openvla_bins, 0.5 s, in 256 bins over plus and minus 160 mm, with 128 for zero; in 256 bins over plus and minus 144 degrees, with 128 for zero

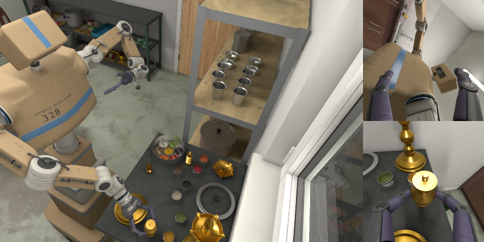R -139 446 989, 59 79 18, -56 56 -62, 47, tips 0 -33 145, 0 31 146. L -344 -184 1159, -49 41 -77, 59 -50 -64, 126, tips 0 75 146, 0 -74 147. Base. Camera 1119, 7 -71 -70

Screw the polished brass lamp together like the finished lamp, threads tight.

102 75 64 128 129 129 65 128 128 128 128 128 128 128 128 128 128 128 128 255 128 128 128 128 128 128 128 128 128
